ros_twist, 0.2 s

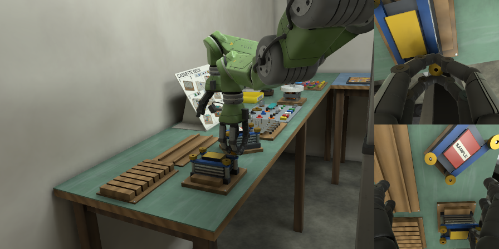R 416 -198 150, 0 0 -100, -100 0 0, 126, tips 18 -80 143, 18 80 143, -18 80 143, -18 -80 143. L 286 -21 96, 0 1 -100, -22 -98 0, 0, tips 19 1 145, 18 -6 147, -18 -3 145, -18 3 145. Base. Camera -89 858 464, 50 -82 -28, -86 -50 -7

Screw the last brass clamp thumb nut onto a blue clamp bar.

right_twist: {linear: {x: 0.000, y: 0.000, z: 0.000}, angular: {x: 0.00, y: 0.00, z: 0.00}}
right_gripper: {position: 0.126}
right_thumb: {thumb_x: 0.000, thumb_y: 0.000, thumb_z: 0.000}
right_index: {index_x: 0.000, index_y: 0.000, index_z: 0.000}
right_middle: {middle_x: 0.000, middle_y: 0.000, middle_z: 0.000}
right_ring: {ring_x: 0.000, ring_y: 0.000, ring_z: 0.000}
left_twist: {linear: {x: -0.001, y: -0.001, z: -0.021}, angular: {x: 0.00, y: 0.00, z: 0.00}}
left_gripper: {position: 0.000}
left_thumb: {thumb_x: 0.000, thumb_y: 0.000, thumb_z: 0.000}
left_index: {index_x: 0.000, index_y: 0.000, index_z: 0.000}
left_middle: {middle_x: 0.000, middle_y: 0.000, middle_z: 0.000}
left_ring: {ring_x: 0.000, ring_y: 0.000, ring_z: 0.000}
cmd_vel: {linear: {x: 0.000, y: 0.000}, angular: {z: 0.00}}
